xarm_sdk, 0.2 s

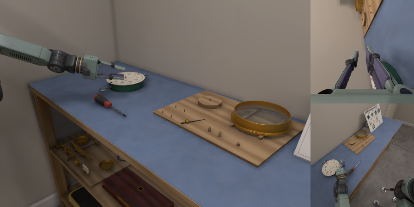R 727 115 110, 80 -55 -24, -20 12 -97, 21. Base. Camera 201 -767 444, 56 71 -42, 77 -63 -3
arm.set_servo_cartesian([727.0, 114.9, 109.7, -103.7, -0.8, -124.5])
arm.set_gripper_position(148)
base.move(0.0, 0.0, 0.0)

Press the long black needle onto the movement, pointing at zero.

arm.set_servo_cartesian([730.9, 52.0, 111.7, -108.7, -3.8, -121.7])
base.move(0.0, -0.1, 0.0)
